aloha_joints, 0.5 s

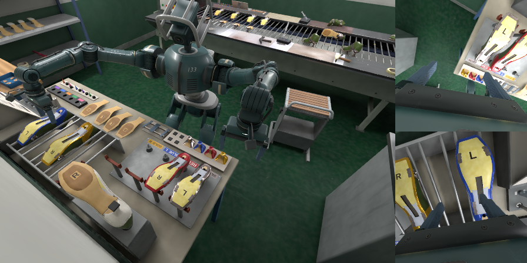R joints 119 52 -122 55 108 -85 10, 562 -498 995, 14 -2 -99, -21 -98 -1, 84. L joints 133 38 -128 52 121 -104 6, 535 393 1127, 0 0 -100, 0 -100 0, 110. Torso joints 316. Base. Camera 946 385 1620, -65 -22 -72, -35 94 3
[2.315, 0.663, -2.231, 0.901, 2.105, -1.809, 0.110, 1.00, 2.068, 0.913, -2.125, 0.954, 1.880, -1.479, 0.176, 0.76, 0.316, 0.000, 0.000, 0.000]

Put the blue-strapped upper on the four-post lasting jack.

[2.312, 0.663, -2.231, 0.898, 2.105, -1.808, 0.107, 1.00, 2.068, 0.911, -2.126, 0.955, 1.879, -1.480, 0.178, 0.76, 0.316, -0.021, -0.046, 0.000]
